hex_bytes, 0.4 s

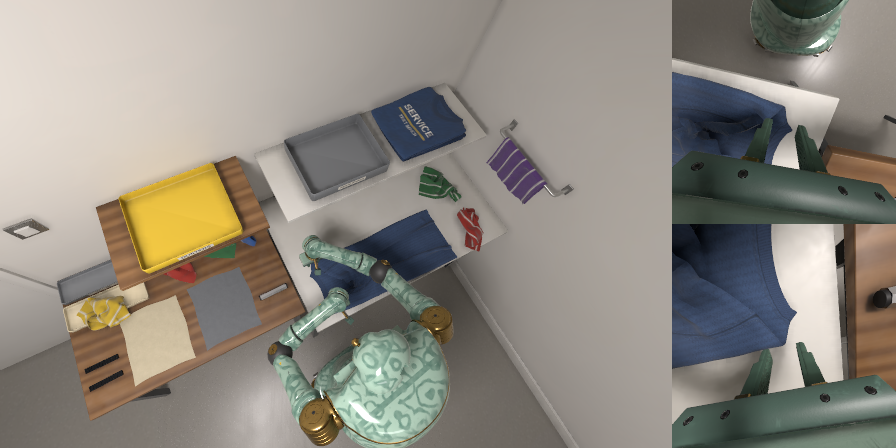R 9 1520 463, 0 100 0, -89 -1 -46, 35. L 105 1521 256, 0 100 0, -89 0 -46, 33. Base. Camera 2344, 7 92 39, 100 -7 0

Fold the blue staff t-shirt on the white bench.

81C7A99BE84A7FD7FBAFB7AA7929BC8467FF80CB38800800800
